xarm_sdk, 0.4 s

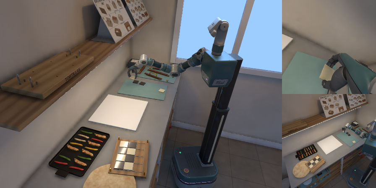R 612 -415 125, 0 1 -100, 79 -62 0, 47, tips 15 15 125, 24 77 125, 7 78 125, -10 43 56, -22 41 51. Base. Camera 742 1280 1009, -11 -84 -53, -99 10 3
arm.set_servo_cartesian([612.1, -414.8, 124.8, 180.0, -0.4, 51.9])
arm.set_gripper_position(419)
arm.move_thumb(14.6, 15.0, 124.5)
arm.move_index(23.9, 77.2, 125.1)
arm.move_middle(6.6, 77.6, 125.2)
arm.move_ring(-10.1, 42.6, 56.0)
arm.move_little(-21.9, 41.1, 51.2)
base.move(0.0, 0.0, 0.0)

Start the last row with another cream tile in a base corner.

arm.set_servo_cartesian([611.7, -416.2, 124.4, 180.1, -0.4, 52.0])
arm.set_gripper_position(288)
arm.move_thumb(15.2, 29.0, 123.1)
arm.move_index(23.2, 69.8, 124.1)
arm.move_middle(6.4, 71.2, 123.9)
arm.move_ring(-10.2, 43.0, 55.8)
arm.move_little(-21.1, 40.2, 51.8)
base.move(1.5, 5.6, 1.0)
